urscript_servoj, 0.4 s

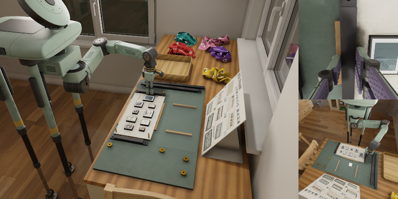R joints -96 99 83 115 79 93 -21, 573 263 54, 0 0 -100, 1 -100 0, 21. Torso joints 619. Base. Camera 910 -988 922, -22 78 -59, 97 26 -2
servoj([-1.6720, 1.7205, 1.4444, 2.0157, 1.3770, 1.6209, -0.3651])
rq_move(210)
set_torso([0.619])
set_base([0.000, 0.000, 0.0000])

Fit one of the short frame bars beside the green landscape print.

servoj([-1.6723, 1.7192, 1.4463, 2.0139, 1.3792, 1.6202, -0.3626])
rq_move(178)
set_base([0.000, 0.000, 0.0001])
